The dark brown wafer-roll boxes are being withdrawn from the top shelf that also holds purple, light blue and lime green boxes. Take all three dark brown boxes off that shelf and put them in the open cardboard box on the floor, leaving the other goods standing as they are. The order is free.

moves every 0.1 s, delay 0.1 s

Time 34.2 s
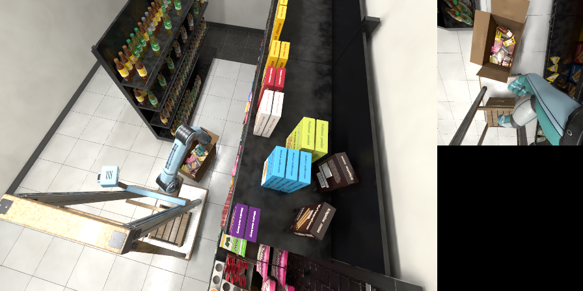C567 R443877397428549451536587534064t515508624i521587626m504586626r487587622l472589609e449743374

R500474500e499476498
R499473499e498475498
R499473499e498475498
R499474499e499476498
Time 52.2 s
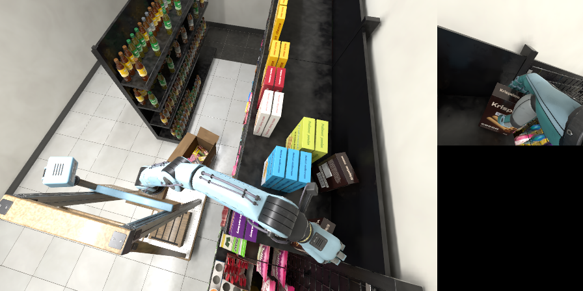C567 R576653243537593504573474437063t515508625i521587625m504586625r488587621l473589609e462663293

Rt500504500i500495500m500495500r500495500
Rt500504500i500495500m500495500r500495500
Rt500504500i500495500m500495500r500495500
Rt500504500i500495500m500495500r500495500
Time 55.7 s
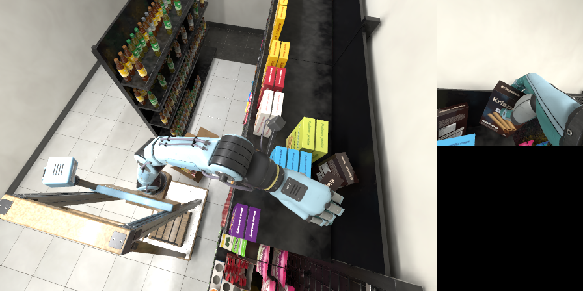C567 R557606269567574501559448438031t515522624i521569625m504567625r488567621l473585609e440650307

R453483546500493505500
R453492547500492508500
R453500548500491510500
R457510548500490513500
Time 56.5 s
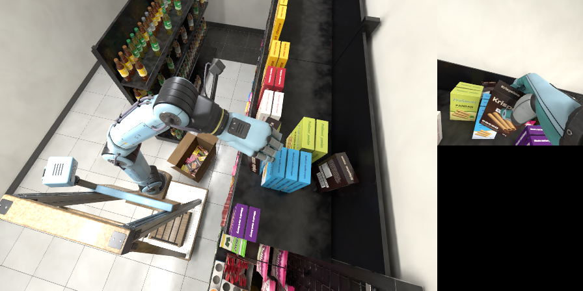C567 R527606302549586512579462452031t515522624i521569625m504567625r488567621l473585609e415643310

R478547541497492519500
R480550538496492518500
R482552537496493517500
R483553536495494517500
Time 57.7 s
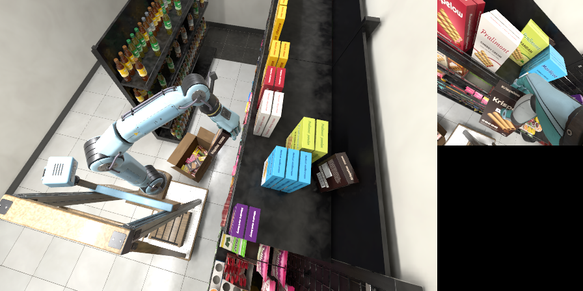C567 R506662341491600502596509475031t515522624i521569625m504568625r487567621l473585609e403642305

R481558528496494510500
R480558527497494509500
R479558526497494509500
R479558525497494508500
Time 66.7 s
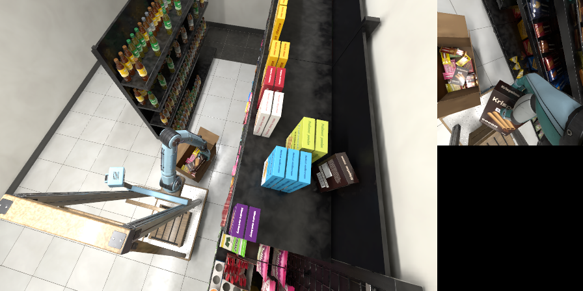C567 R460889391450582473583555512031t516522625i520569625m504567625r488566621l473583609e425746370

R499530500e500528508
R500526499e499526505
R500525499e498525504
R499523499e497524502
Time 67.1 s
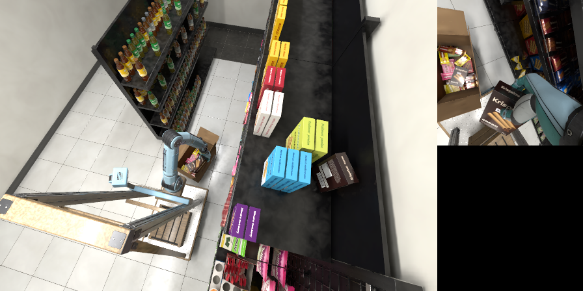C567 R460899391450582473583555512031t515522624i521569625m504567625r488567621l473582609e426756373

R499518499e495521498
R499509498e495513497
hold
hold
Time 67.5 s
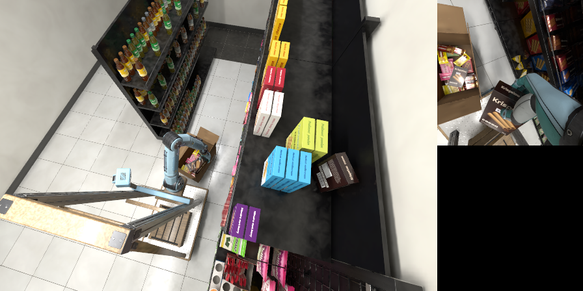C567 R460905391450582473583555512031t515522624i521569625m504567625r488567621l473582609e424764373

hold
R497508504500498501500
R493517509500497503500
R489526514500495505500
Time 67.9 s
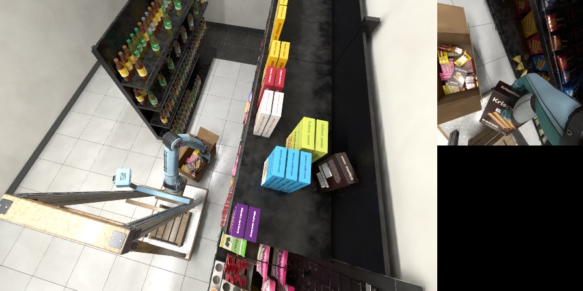C567 R459907391450582473582555513031t515522624i521569625m504567625r488567621l473582609e424764373

R485531517500494506500
R483537520501493506500
R480543522501493507500
R478548525501492507500
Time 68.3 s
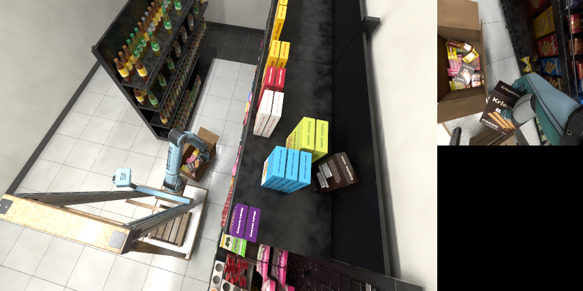C567 R454918398446578469577561519031t515522624i521569625m504567625r488567621l473582609e430771383

R477551527501491508500
R476552528501491507500
R475553528500491507500
R474553528500491507500
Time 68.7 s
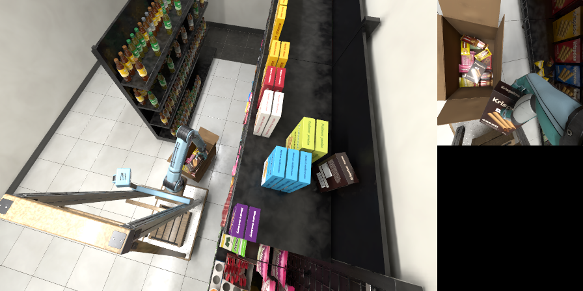C567 R446936407443574463569567527031t515522624i521569625m504567625r488567621l473582609e440785396

R475554528501491506500t501516496r500498500l500499500
R475554528501491506500
R475554527501491505500
R476554527501491505500
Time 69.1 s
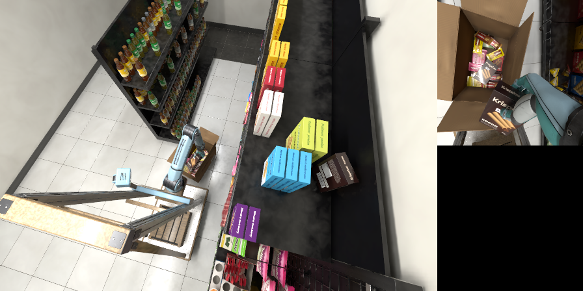C567 R437955417442569456560572535031t515522624i521569625m504567625r488567621l473581609e445803410

R477555526501491505500
R479556524501491505500
R482558522501492505500
R485560520501493506500
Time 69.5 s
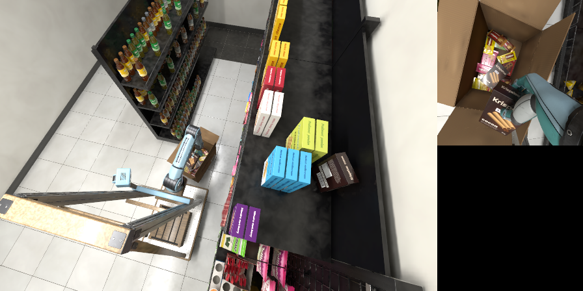C567 R430975426443566450551575542031t515522624i521569625m504567625r488567622l473581609e446823420

R488561519501494506500
R490562517501494506500
R492562516502494505500
R492562515502495505500
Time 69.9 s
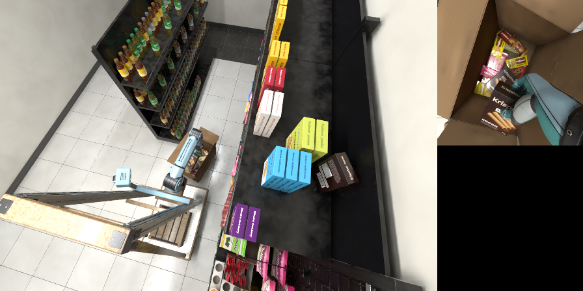C567 R425997432443562446541579546031t515522624i521569625m504567625r488567621l473581609e448847425

R492561514503495505500
R493559512502495505500
R494555510502496504500
R496549507502497503500
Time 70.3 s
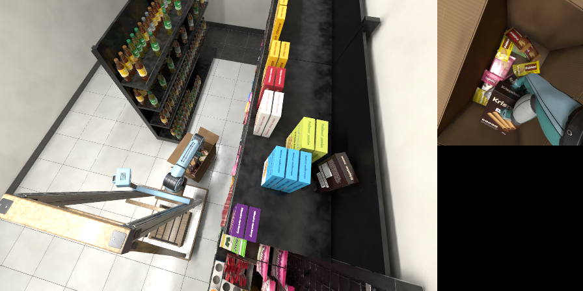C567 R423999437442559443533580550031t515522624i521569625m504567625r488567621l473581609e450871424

R498543504
R499536502501499501500
R500530500501500501500
R500523500
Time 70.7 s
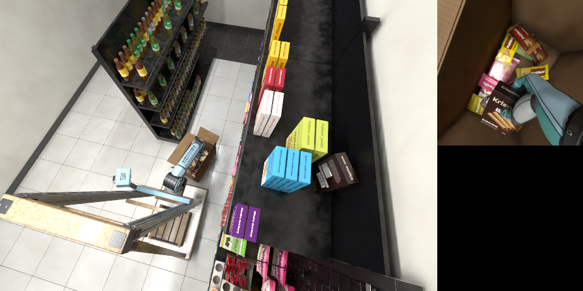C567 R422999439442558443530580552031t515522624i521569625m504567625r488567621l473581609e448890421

R501516499
R500509500
hold
hold
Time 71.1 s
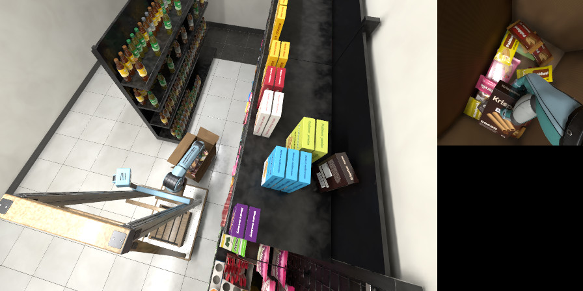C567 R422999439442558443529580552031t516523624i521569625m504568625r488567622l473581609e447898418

hold
Rt500511498i500494499m500496499l500499500
Rt500504500i500498500m500499500r500499500
Rt500499500i500501500m500501500r500501500l500501500
hold
Rm500501500r500501500l500502500
Rt500499500i500501500r500501500l500502500
Rt500497500i500503500m500503500r500503500l500504500
Rt499493500i500507499m500509499r500508500l500506500
Rt499491500i500510499m500512499r500511500l500508499
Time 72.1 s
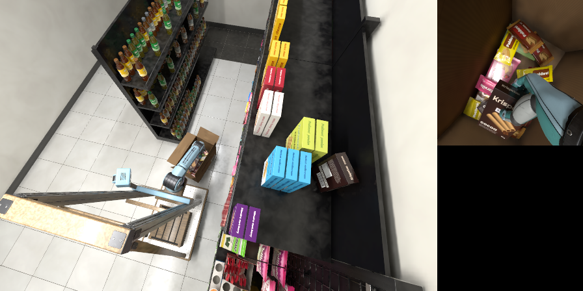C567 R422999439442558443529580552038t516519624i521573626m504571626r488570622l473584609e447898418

Rt499494500m500508500r500510500l500504499
Rt500498500i500503500
hold
R501499501t500499500i500500501m500501500r500502500l500503499
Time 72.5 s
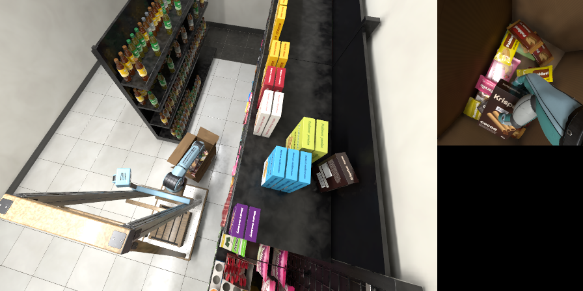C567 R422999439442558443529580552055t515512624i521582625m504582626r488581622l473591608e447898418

R504499507t500496500i500504500m500505499r500505500l500504499
R508499514t500496500i500504500m500505500l500504499
R512498520i500503500m500503500l500501500
R513496523t500498500i500502500l500499500
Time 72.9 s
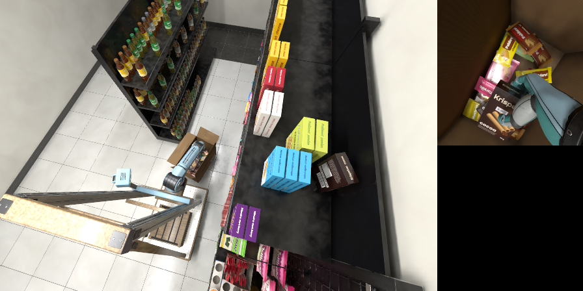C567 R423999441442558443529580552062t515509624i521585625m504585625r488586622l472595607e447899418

R512491520l500498501
R508485516l500498501
R505477509i500499500l500498501
R502470504l500497501
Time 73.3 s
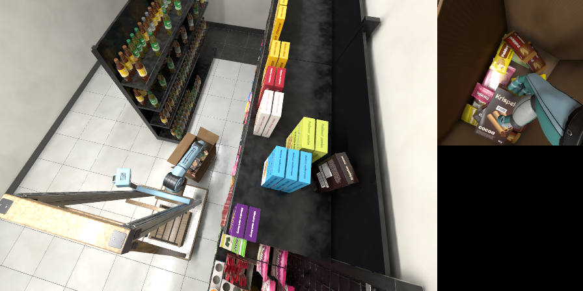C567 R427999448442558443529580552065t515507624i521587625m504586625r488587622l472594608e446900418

R501461500
R502453498l500498501
R505445494500499501500l500498501
R509440491
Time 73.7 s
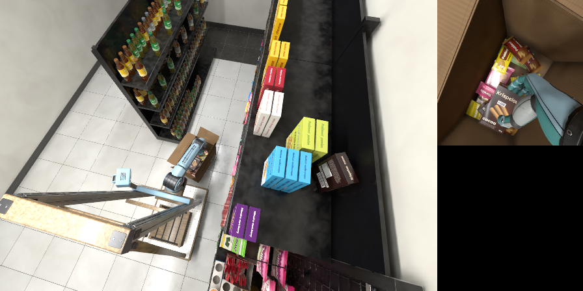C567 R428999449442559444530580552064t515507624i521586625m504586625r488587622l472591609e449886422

R511437489500499502500
R511437487501498502500e525437492
R512437486502498502500e525439488
R513437485502498502500
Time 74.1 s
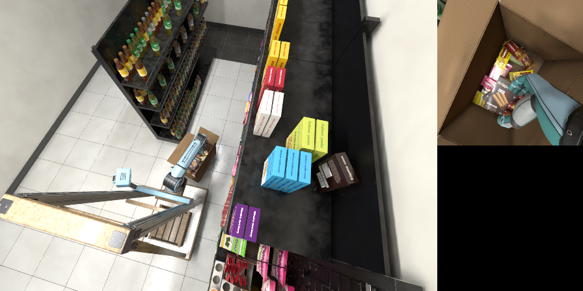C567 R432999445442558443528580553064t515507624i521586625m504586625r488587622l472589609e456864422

R513437484503498502500
R514437482503499502500
R515438481504499502500
R516438480505500501500
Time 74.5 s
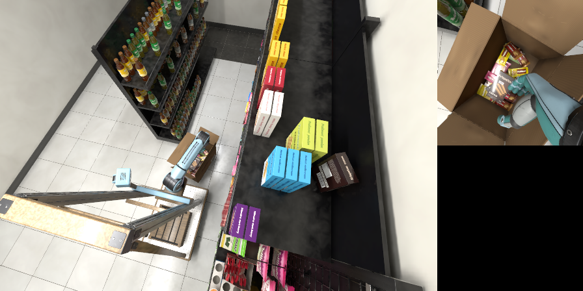C567 R436982440442559444525578557064t515507624i521586625m504586625r488587622l472589609e464842415

R518439478505500501500
R519440477505500500500
R519441476506500500500
R519441475507501499500
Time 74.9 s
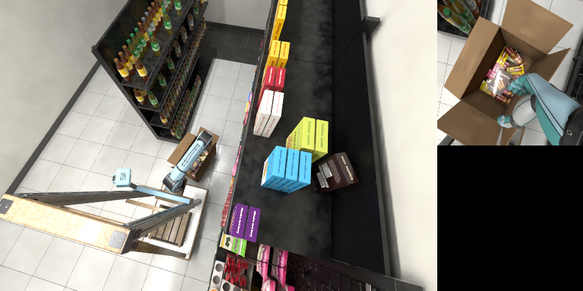C567 R442961433441562448525575562064t515507624i521586625m504586625r488587622l472589609e471821404

R519441474507501499500
R519441474507501498500
R518441474507501497500
R517442473507501496500
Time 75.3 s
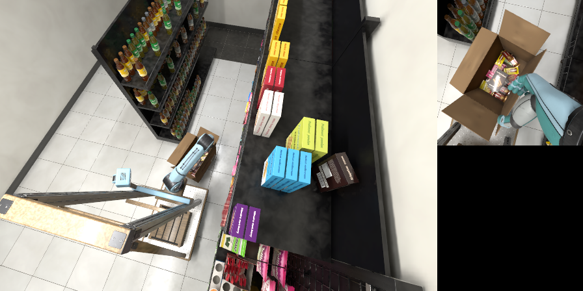C567 R449941424442567455527569568064t515507624i521586625m504586625r488587622l472589609e474802387

R515446474507501495500
R514451476506501495500
R512458480505501495500
R509465484504501496500
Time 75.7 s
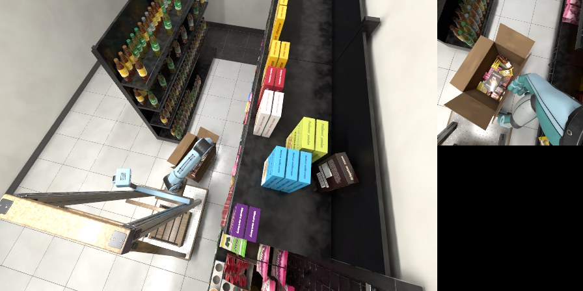C567 R455922416446575462531561573064t515507624i521586625m504586625r488587622l472589609e469784369

R505478489
hold
R500497498
hold
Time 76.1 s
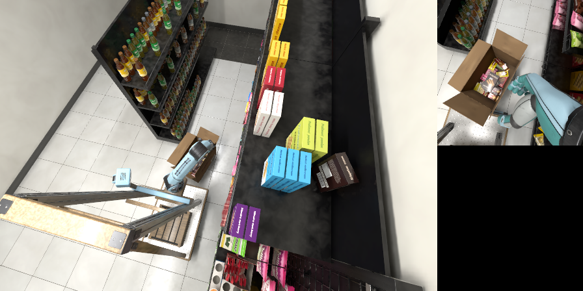C567 R458914412448578465534557575064t515507624i521586625m504586625r488587622l472589609e465776360

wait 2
R499496500
R499492500e500494499
R500488499e500489499
R500484499e500485499
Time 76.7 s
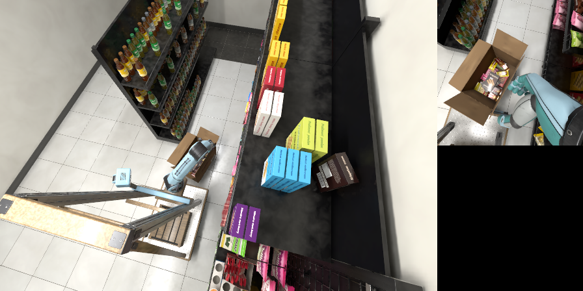C567 R458913412448578465534557575064t515507624i521586625m504586625r488587622l472589609e465776360

R499481499e499482500
R499477499e498478499
R499473499e497475498
R500470499e496473497
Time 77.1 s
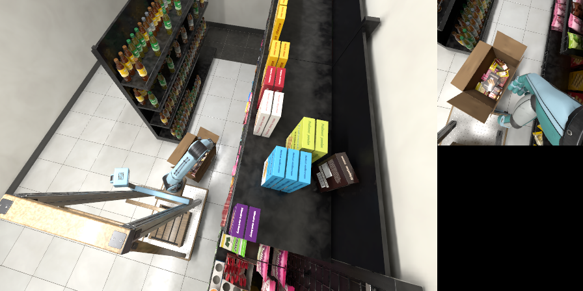C567 R458906411448578465534557575064t515507624i521586625m504586625r488587622l472589609e464770360

R499467500e495472496
R499470500e496473498
R499472499e497474498
R499474499e499476499
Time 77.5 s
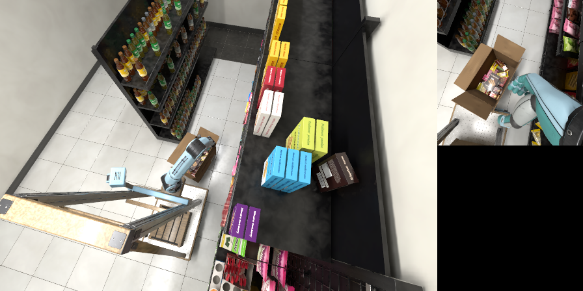C567 R458896411448578465534557575064t515507624i521586625m504586625r488587622l472589609e463760358

R499474499e499476498
R499475500e499477499
R500474500e498477499
R500475500e499477499
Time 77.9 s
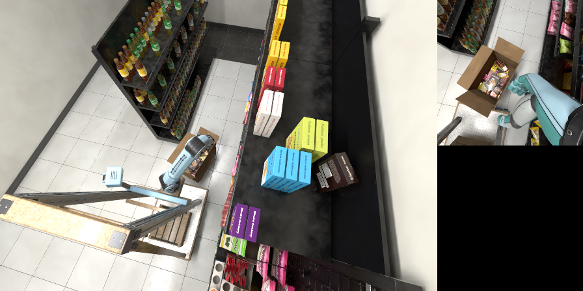C567 R458887411448578465534557575064t515507624i521586625m504586625r488587622l472589609e462752358

R499475499e499477499
R499474499e499476499
R499474499e499476499
R500474499e499476499
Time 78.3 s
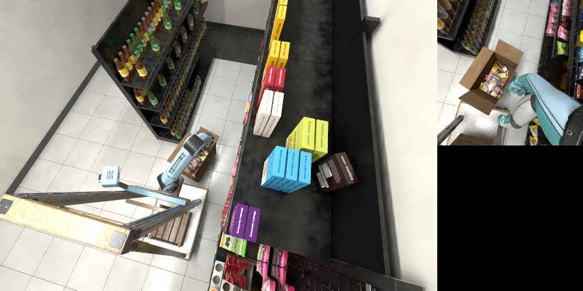C567 R458879411448578465534557575064t515507624i521586625m504586625r488587622l472589609e462743358

R499474499e498476498
R499475499e499477499
R499473499e498476498
R499474499e499476498
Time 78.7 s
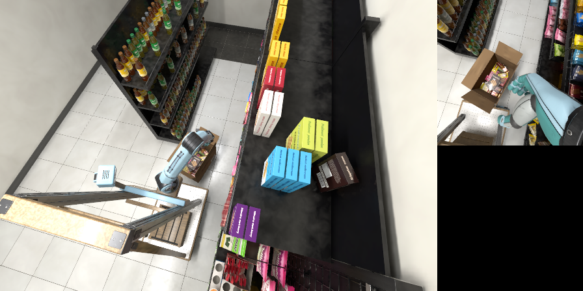C567 R458870411448578465534557575064t515507624i521586625m504586625r488587622l472589609e461735357

R499473500e498476498
R499476500e500478500
R499475500e499476499
R499475499e499476499
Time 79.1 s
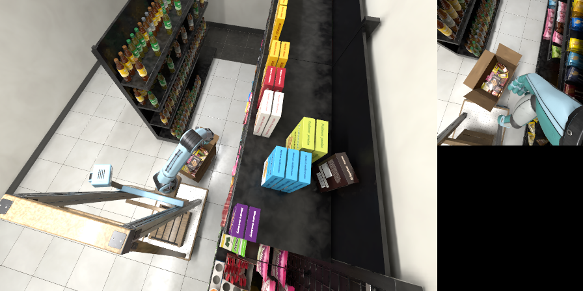C567 R458861411448578465534557575064t515507624i521586625m504586625r488587622l472589609e461727356

R499474499e499476499
R500473499e498475498
R500473500e498476498
R499474500e498477498
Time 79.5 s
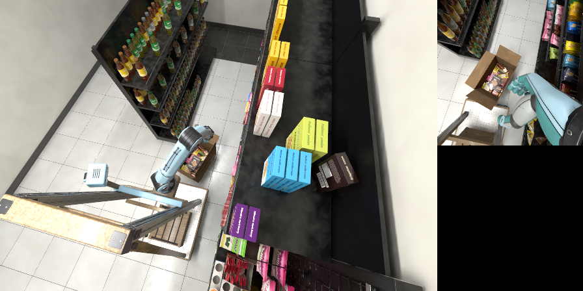C567 R458852411448578465534557575064t515507624i521586625m504586625r488587622l472589609e460718356

R499476499e499478499
R499476499e499478499
R499477499e500478499
R499475500e499477499
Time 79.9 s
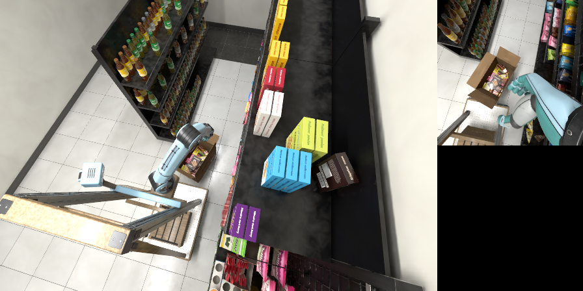C567 R458844411448578465534557575064t515507624i521586625m504586625r488587622l472589609e460710356

R499475499e499476499
R499473500e498475499
R499472499e498475498
R499472500e498475498
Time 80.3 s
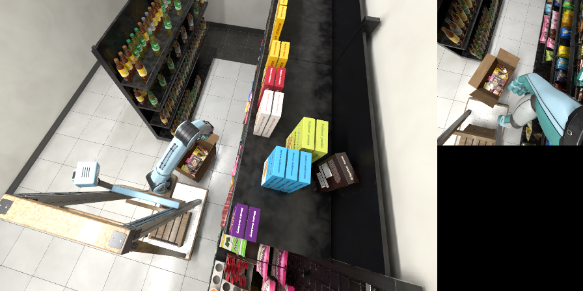C567 R458835411448578465534557575064t515507624i521586625m504586625r488587622l472589609e459702355

R499474499e498476499
R499474500e499476499
R499474500e499476499
R500473500e499476499
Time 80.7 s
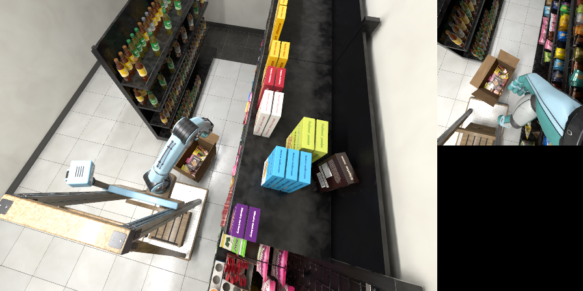C567 R458826411448578465534557575064t515507624i521586625m504586625r488587622l472589609e459694355

R500475500e499477500
R500478499e500478501
R499482499e501481502
R499486500e500485501
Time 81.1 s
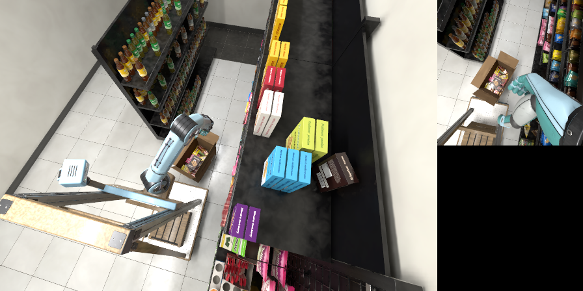C567 R458818412448578465534557575064t515507624i521586625m504586625r488587622l472589609e458685355

R499489500e499490501
R499493500
hold
hold
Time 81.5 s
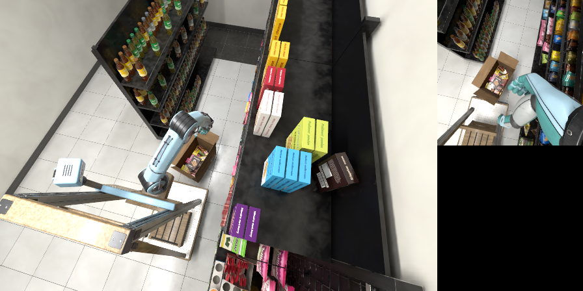C567 R458814412448578465534557575064t515507624i521586625m504586625r488587622l472589609e458681355

hold
R499495499e499496500
R499488499e497489500
R499479499e495481500
R499474499e494476500
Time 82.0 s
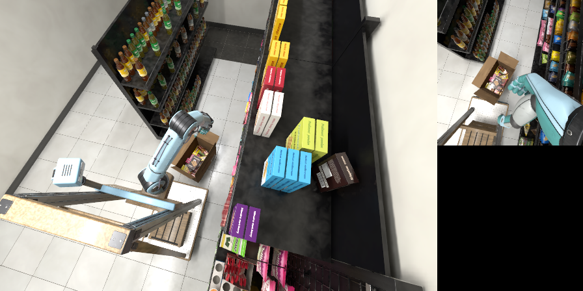C567 R458812412448578465534557575064t515507624i521586625m504586625r488587622l472589609e458680355

R499475499e496476501
R499482500e497482503
Re498491503
hold
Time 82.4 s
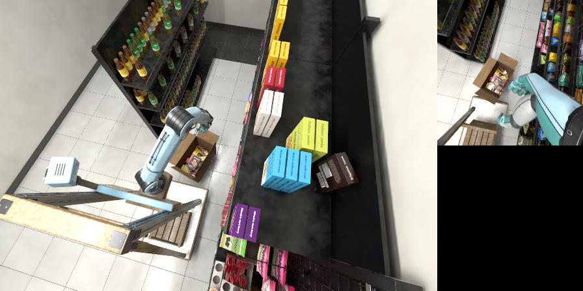C567 R458804412448578465534557575064t515507624i521586625m504586625r488587622l472589609e456672356

hold
hold
hold
R502489496501500499500t500499500i500501500m500501500r500501500l500501500
R506478492502500498500t500497500i500503500m500503500r500504500l500503499
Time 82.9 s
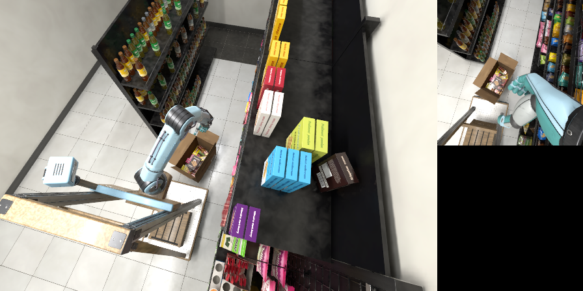C567 R458804412448578465534557575064t515507624i521586625m504586625r488587622l472589609e456671356

R511466488503500497500
R514458485503500496500
R518450482503500495500i500501500m500501500
R520443479503500494500
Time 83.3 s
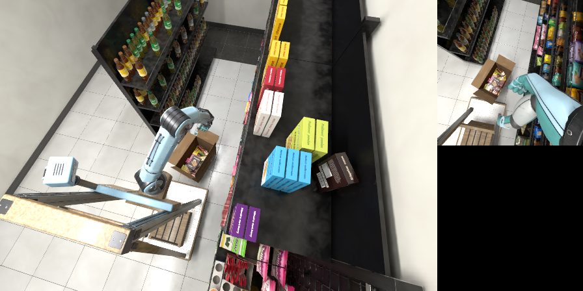C567 R462794409450580467536554576070t515505624i521589625m504589625r488590622l472591608e452665349

R521439478504501493500
R522437477504501493500
R521436477503501493500
R522436478503501493500
